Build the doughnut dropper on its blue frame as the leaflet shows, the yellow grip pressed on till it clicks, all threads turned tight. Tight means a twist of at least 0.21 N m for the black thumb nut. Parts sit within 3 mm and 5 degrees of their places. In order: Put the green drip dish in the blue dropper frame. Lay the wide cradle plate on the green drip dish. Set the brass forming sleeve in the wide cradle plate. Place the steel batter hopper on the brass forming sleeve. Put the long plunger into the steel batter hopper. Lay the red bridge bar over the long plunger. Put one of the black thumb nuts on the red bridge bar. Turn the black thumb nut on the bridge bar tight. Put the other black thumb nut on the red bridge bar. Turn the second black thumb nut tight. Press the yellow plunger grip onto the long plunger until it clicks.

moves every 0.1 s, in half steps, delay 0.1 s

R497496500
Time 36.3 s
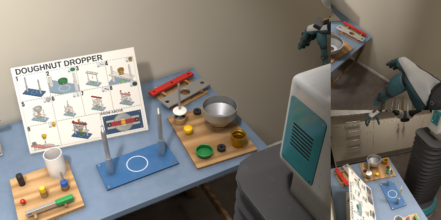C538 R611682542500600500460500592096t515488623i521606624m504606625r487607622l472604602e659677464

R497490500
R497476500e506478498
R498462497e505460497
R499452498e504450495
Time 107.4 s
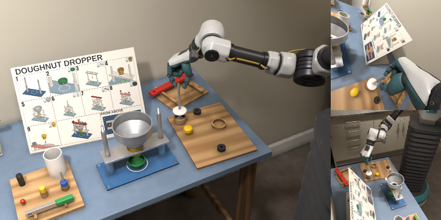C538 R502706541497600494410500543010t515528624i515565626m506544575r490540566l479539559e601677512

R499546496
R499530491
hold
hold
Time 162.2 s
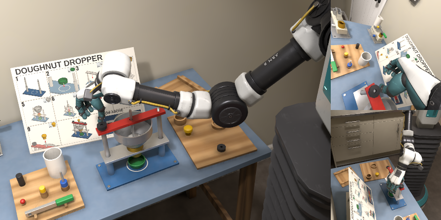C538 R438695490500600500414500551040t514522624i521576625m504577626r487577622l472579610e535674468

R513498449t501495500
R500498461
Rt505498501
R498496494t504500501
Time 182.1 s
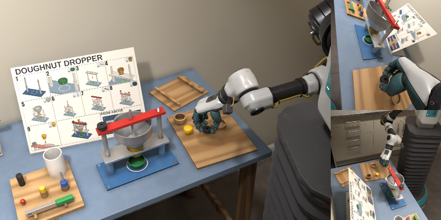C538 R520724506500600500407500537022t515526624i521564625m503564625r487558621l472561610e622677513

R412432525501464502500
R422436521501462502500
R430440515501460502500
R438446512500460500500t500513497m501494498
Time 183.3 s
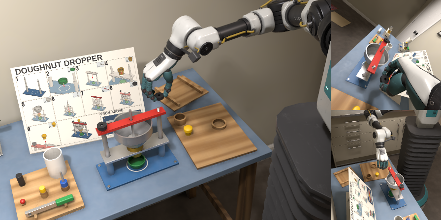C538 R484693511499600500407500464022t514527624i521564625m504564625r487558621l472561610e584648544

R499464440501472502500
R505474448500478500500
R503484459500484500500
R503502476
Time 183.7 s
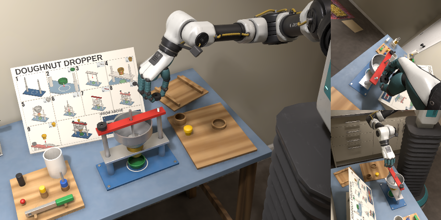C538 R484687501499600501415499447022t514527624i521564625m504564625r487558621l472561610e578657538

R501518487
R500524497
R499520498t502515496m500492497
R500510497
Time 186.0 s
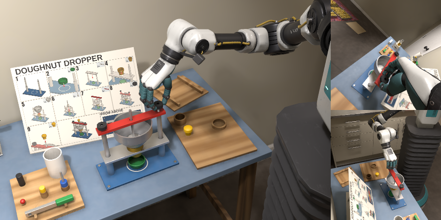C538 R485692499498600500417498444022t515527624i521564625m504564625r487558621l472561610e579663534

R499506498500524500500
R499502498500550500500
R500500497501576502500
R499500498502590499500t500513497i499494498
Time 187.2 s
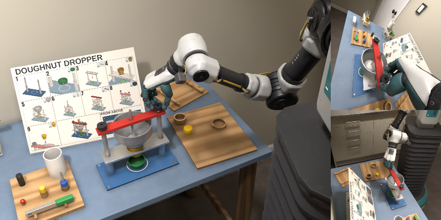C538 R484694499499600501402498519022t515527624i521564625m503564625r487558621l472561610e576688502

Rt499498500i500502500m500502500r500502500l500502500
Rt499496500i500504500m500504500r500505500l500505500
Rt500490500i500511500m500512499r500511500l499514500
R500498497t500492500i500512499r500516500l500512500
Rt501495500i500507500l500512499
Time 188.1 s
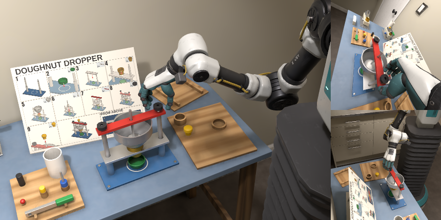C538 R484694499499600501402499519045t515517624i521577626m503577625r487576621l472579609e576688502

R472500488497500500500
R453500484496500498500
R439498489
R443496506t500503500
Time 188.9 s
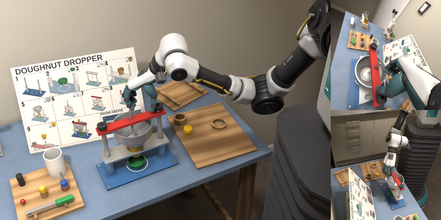C538 R472694500500600499402500519043t521519625i521576625m503577625r487576621l472579609e565686498

R551500506t492497500
R547498477t496494501
R530496455t500492501
R503496449t503492501
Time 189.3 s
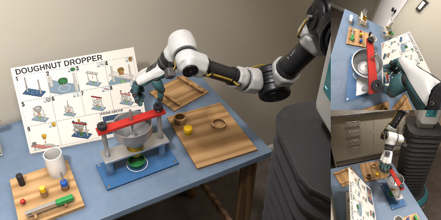C538 R480694503500600500402500519038t508523623i521576625m503577625r487576621l472579609e573686504

R477498453t507494501
R459498473t510499501
R450498498t510505501
R458498524t506509500
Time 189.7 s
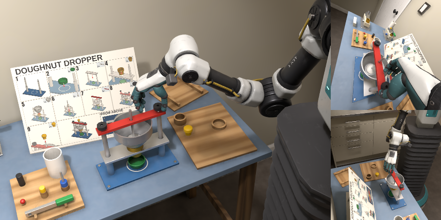C538 R478694496500600500402500519053t512509624i521576625m503577625r487576621l472579609e569689494

R478498542t502509500
R505498545t498507499
R532498539t494504500
R546498517t492499500
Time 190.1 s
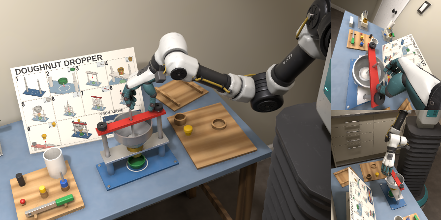C538 R472694503500600499402500519038t522523624i521576625m503577625r487576621l472579609e568685503

R552500491t492493501
R540500467t495488501
R521500449t500485502
R492498447t505487502
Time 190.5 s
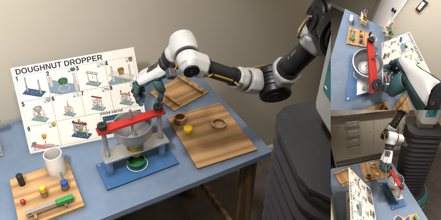C538 R480695504500600500402500519036t508526623i521576625m503577625r487576621l472579609e573685506

R467498457t510493501
R454498483t510500501
R452500512t508505500
R471500535t503506500
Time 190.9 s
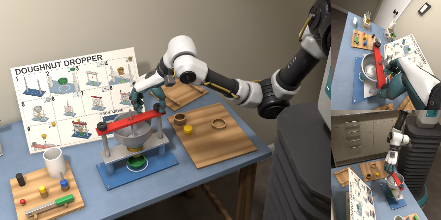C538 R475695496500600500402500519051t517510625i521576625m503577625r487576621l472579609e566688494

R493498546t500506500
R521496541t496506500
R541498527t492502500
R551500503t490497500
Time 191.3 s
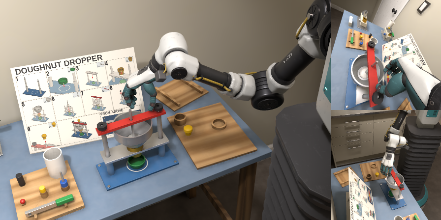C538 R473694504500600500402500519037t523524624i521576625m503577625r487576621l472579609e569684505

R550502477t491490501
R532502455t496485501
R507500444t501485501
R479498449t506490501
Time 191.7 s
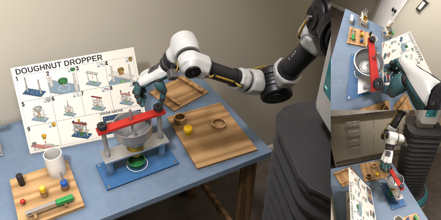C538 R480695503500600500402500519041t508521623i521576625m503577625r487576621l472579609e573686505

R459496470t509497501
R454498498t508503501
R461498525t505507500
R481500540t502509500
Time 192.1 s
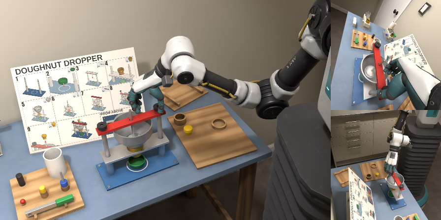C538 R474695497500600500402500519053t518508625i521576625m503577625r487576621l472579609e565688495

R506498544t497509500
R531498537t492509500
R549498517t490502500
R552500491t490495500
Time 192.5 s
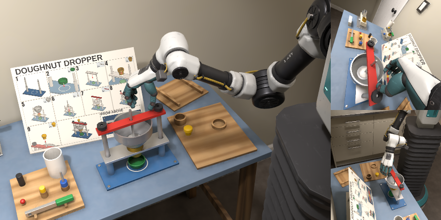C538 R474695505500600500402500520035t521526624i521576625m503577625r487576621l472579609e570684506

R542500466t493489501
R526500457t498486501
R513498466t503488501
Rt508493501
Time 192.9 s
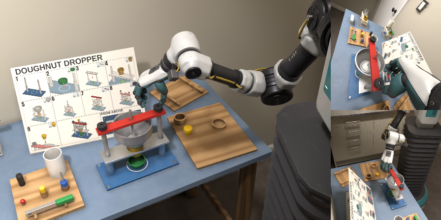C538 R481695502500600500402500519042t506520623i521576625m503577625r487576621l472579609e573686503

Rt508497501
Rt506500501
Rt504502501
R500498497t503503500
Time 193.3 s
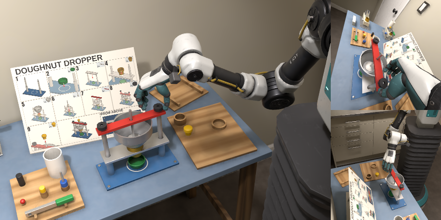C538 R481695500500600500402500519050t514512624i521576625m503577625r487576621l472579609e574687502

R498498490t502504500
R492498481t501505500
R477498477t500505500
R456496482t500506500
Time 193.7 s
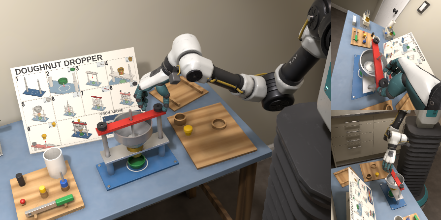C538 R480695498500600500402500519048t517513625i521576625m503577625r487576621l472579609e571689497

R448496502
R458496524t498508499
R484498540t497507499
R511498544t495503499
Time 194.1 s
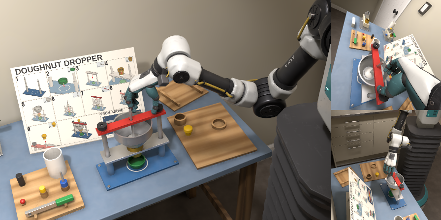C538 R473695498500600500402500519044t519518625i521576625m503577625r487576621l472579609e565687495

R535498532
R548498513t495496500
R546498485t497493501
R535498463t499490501
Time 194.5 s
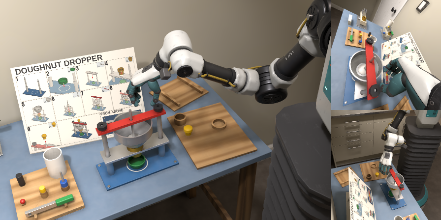C538 R476695505500600500402500519035t514526623i521576625m503577625r487576621l472579609e571684506

R514498451t502490501
R492498447t507492501
R470496457t510497501
R453496479t510503501
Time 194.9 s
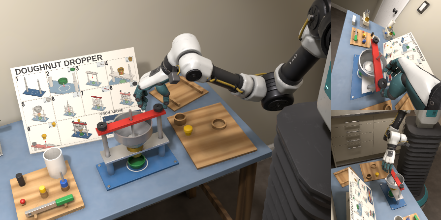C538 R480695499500600500402500519050t508511624i521576625m503577625r487576621l472579609e572688499

R452498509t506505500
R465498534t501505500
R490498546t498504500
R515498546t496502500
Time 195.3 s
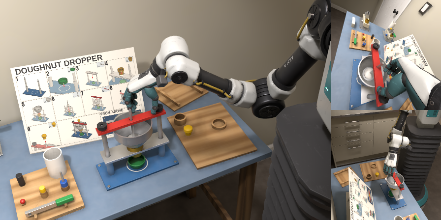C538 R471695499500600500402500519045t520517624i521576625m503577625r487576621l472579609e565686498

R538498530t494500500
R553498509t494497500
R553498485t496494500
R540498463t499491501
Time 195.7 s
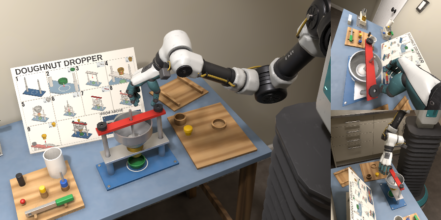C538 R476695505500600500402500519038t513524624i521576625m503577625r487576621l472579609e571684507

R522496455t501493501
Rt504495501
Rt505499500
Rt504500500
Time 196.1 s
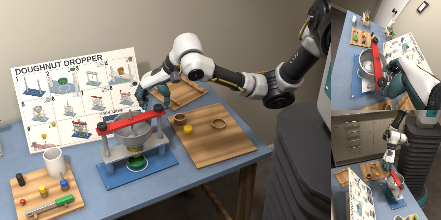C538 R482695500500600500402500519047t512514625i521576625m503577625r487576621l472579609e574687502

Rt502503500
R502498499
Rt500504500
R502498496t500502499r500497500l501496500
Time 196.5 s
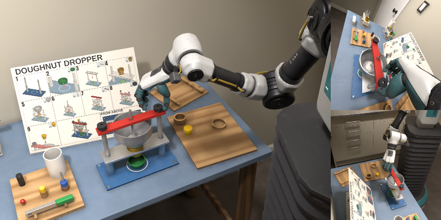C538 R481695500500600500402500519047t515514625i521576625m503577625r487576621l472579609e574687502

R507498495t500509499i500496500m501498500r500495500l501494500
R514498495t501520497i499490499m501495499
R517496496t502529493i499486497m500492498
R515496497500496500500t500498500i500503500m500501500r500504500l500504500
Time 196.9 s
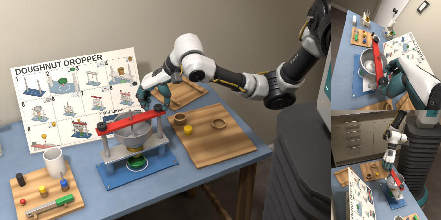C538 R483695499500600500402500519038t515520624i521572625m504575625r487572621l473574609e575687502

R508494497500480500500t499492501
R500494497500462500500t498488501i501509501
R499496498500442500500t499494501i500503501
R500498497500434500500t500499500
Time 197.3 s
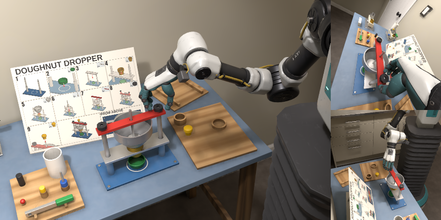C538 R485695499500600500400500508041t515519624i521575625m504575625r487576622l473577609e578684510

R500498497500434500500
R499498496500444500500
R499496496498464501500
Rt500505500i500494500m500496500r500495500l500494500
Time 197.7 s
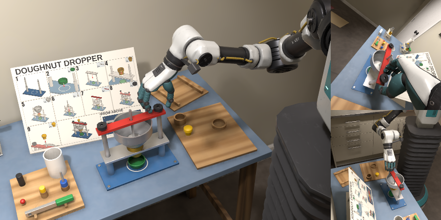C538 R485695500500600501406500467043t515518624i521576626m504575625r487576621l473578609e580671527

hold
Rt500505500i500494499m500495500r500495500l500494500
Rt500504500i500493499m500496500r500495500l500495500
Rt500504500m500496500r500495500l500495500
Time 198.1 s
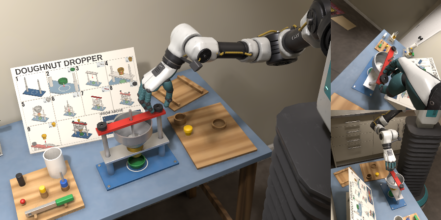C538 R485695499500600500408500461033t515522624i521570626m504571625r487571621l473572609e581669530

Rt500504500i500501500m500496500r500495500l500495500
Rt500504500m500496500r500495500l500495500
Rt500504500m500496500r500495500l500496500
Rt500504499i500498500m500499500r500498500l500499500
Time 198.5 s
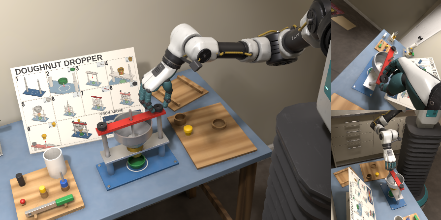C538 R485695499500600500408500461026t515526624i521569625m504567625r487565622l473565609e581669530

Rt501514496i500492498m500497498
Rt502523492i500487497m500494497
Rm500493497
Rt501519494i499489497r500499500
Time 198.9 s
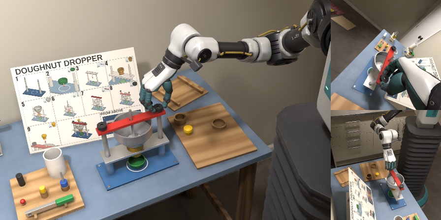C538 R485695499500600500408500461022t516530624i522567625m504567625r487563622l472564609e581668530

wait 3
R498498497500512500500
R498498497500526500500
R498498497502538499500
R499498498502544499500t502522493i500488497m501492498
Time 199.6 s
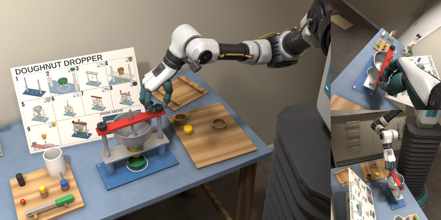C538 R485695499500600499405500468022t515530624i521567625m504566625r487562622l472564609e581671528

R499498498502548499500t502520493i500489497m501493498
R499498498500548500500t502522493i499488497m500492498
R499498498500544500500t502520493i499489497
R500498497500536500500t503522492i499488496
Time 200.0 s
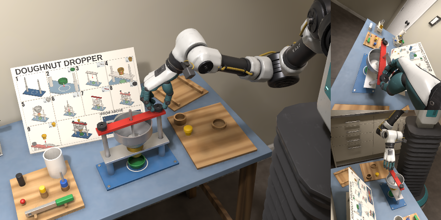C538 R485695499500600500400500497022t514530624i522567625m504566625r487562622l472564609e580681515

R499498498502522499500t504525491i499486496m501492497
R499498498502510499500t503519494i499489497m501493498
hold
Rt503522492i499488496m500492497
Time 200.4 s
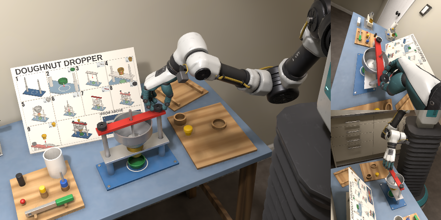C538 R485695499500600500401500514021t514530624i522567625m504566625r487562622l472564609e578686506

Rt504525491i499486496
Rt504528489i499485495m501491496
hold
R500498500500508500500
R500498497500518500500
R500498497500532500500
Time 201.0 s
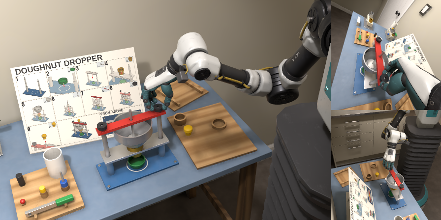C538 R485695499500600500401500515021t515530624i522566625m505566625r487562622l472564609e578686506

R500498497500542500500
R499498498502548499500t505524491i498486496m500491497
R499498498502548499500t505527489i498485495
R502498499502546499500
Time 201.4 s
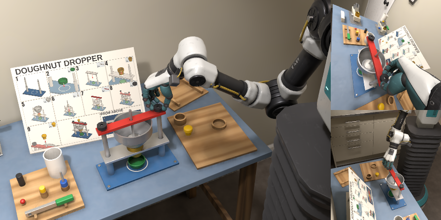C538 R485695499500600499408500538021t514530624i522566625m505566625r487562622l472564609e574691493

R502498499500540500500m500490496
R502498499500530500500t506527489
hold
R503496500502506499500
